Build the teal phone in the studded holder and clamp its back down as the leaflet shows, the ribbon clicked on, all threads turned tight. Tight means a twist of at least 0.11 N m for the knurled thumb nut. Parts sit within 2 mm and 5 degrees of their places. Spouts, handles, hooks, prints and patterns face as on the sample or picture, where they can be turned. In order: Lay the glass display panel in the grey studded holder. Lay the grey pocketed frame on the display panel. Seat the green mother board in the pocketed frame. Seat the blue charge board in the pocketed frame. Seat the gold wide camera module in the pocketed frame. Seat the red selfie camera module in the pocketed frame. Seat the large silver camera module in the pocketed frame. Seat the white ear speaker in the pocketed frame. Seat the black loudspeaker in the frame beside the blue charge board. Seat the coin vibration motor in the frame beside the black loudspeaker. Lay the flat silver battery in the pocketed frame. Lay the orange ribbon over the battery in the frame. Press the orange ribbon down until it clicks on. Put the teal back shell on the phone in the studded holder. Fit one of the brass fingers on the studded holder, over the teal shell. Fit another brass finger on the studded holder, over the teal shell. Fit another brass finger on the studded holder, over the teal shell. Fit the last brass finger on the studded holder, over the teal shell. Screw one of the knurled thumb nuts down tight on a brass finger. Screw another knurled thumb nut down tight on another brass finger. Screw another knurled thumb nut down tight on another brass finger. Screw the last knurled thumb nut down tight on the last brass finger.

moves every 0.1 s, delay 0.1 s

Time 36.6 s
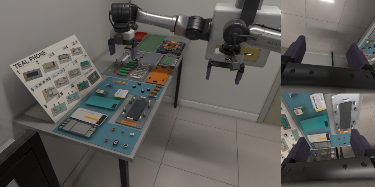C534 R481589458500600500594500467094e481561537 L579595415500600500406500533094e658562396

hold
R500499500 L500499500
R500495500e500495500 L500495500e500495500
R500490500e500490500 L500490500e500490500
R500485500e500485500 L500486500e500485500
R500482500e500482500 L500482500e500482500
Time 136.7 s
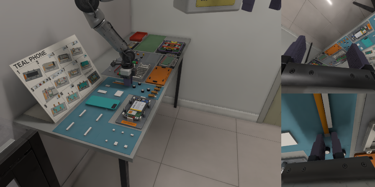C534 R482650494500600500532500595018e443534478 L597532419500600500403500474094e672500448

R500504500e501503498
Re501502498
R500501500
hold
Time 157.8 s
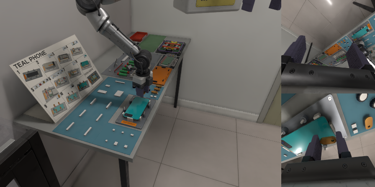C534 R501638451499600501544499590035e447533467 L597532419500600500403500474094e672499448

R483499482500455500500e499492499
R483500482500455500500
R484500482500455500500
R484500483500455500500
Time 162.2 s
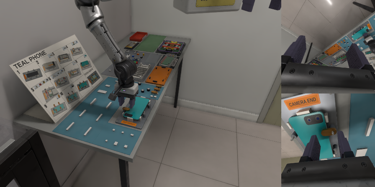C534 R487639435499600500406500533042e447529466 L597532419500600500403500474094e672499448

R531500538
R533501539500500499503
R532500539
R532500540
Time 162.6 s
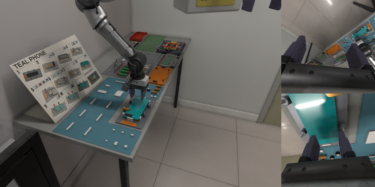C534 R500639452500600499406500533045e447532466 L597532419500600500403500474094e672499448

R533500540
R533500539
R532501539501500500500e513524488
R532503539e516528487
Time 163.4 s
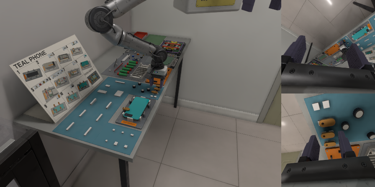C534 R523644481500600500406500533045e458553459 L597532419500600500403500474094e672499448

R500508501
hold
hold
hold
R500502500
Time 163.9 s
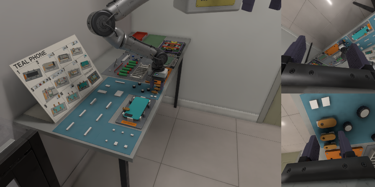C534 R523647481500600500406500533045e459554459 L597532419500600500403500474094e672499448

R500504500
R500505500
R500505499
R500504499
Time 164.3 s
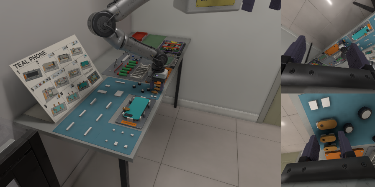C534 R523648481500600500406500533045e460555459 L597532419500600500403500474094e672499448

R501504500
hold
hold
R499500500500500500484
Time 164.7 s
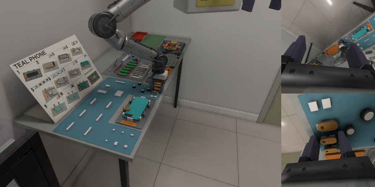C534 R523650481500600500406500533045e460556459 L597532419500600500403500474094e672499448

hold
hold
hold
hold
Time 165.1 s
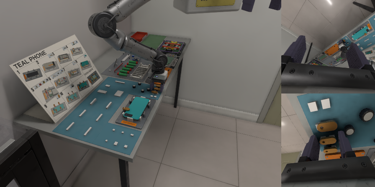C534 R523650481500600500406500533038e460556459 L597532419500600500403500474094e672499448

hold
hold
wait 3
R500494500
R499486500500501500500
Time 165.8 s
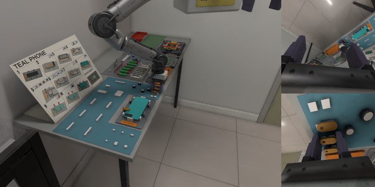C534 R523649481500600500406500533035e460555459 L597532419500600500403500474094e672500448

R497476497500508500500
R493471494500517500500
R489478489500528500500
R486490486500537500500
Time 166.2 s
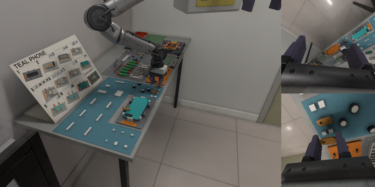C534 R520638478500600500417500555035e453547463 L597532419500600500403500474094e672499448

R485497485500542500500
R484499485500543500500
R483500485500542500500
R483500485500542500500
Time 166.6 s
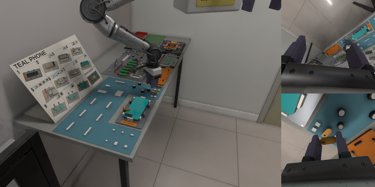C534 R513637472500600500466500594035e449541468 L597532419500600500403500474094e672500448

R484500485500543500500
R484500485500543500500
R484500485500543500500
R484500484500543501500
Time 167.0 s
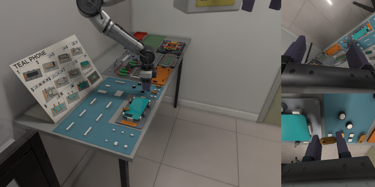C534 R506637465500600500530500595035e446536471 L597532419500600500403500474094e672500448

R484500484500542501500
R484500484500542500500
R484500485500543500500
R484500485500543500500
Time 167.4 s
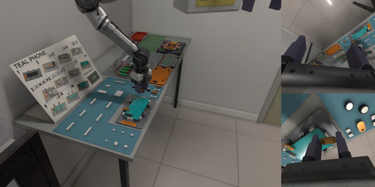C534 R500638458500600500581500558035e444533473 L597532419500600500403500474094e672499448

R484500485500543500500
R484500484500542500500
R485500485500542500500
R485500486500540500500
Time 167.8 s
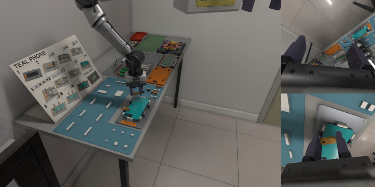C534 R493638451500600501600500498035e444530474 L597532419500600500403500474094e672499448

R489501489499529500500
R493503494499517500500
R497507498500508501500e502502495
R500508499
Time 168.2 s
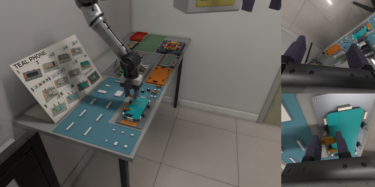C534 R489639448500600500594500467035e444530473 L597532419500600500403500474094e672499448

R501505499500500500500
hold
hold
hold
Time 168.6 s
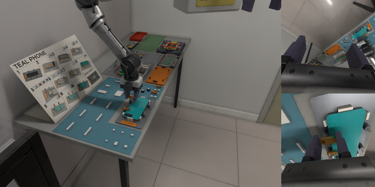C534 R490641448500600500594500467035e444531472 L597532419500600500403500474094e672499448

hold
R500502500
R500504500
R500505500
R500506500
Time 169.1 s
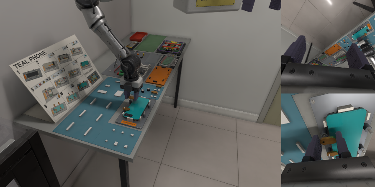C534 R490642448500600500594500467035e445532472 L597532419500600500403500474094e672499448

R500506500
R500506500
R500505500
R500504500
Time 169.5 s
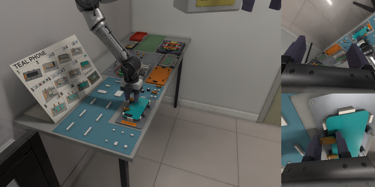C534 R490644448500600500594500467035e445534471 L597532419500600500403500474094e672499448

hold
hold
hold
R500500500500500500510
R500500500500500500507
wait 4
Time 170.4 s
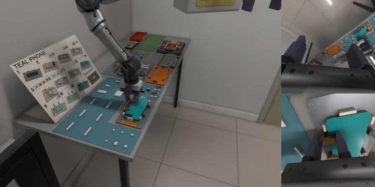C534 R490645448500600500594500467035e445534471 L597532419500600500403500474094e672499448

hold
hold
R500497500
R500492500
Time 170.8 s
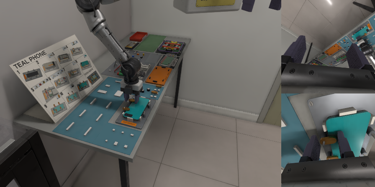C534 R490645448500600500594500467042e445534471 L597532419500600500403500474094e672499448

R500486500
R501482500500499500500
R505485504500492500483
R512493511500481500500
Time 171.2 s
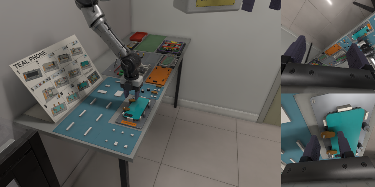C534 R491638448500600500596500472042e444530473 L597532419500600500403500474094e672499448

R519499517500471500500
R525501520500465500500
R527500521500461500500
R527500522500460500500
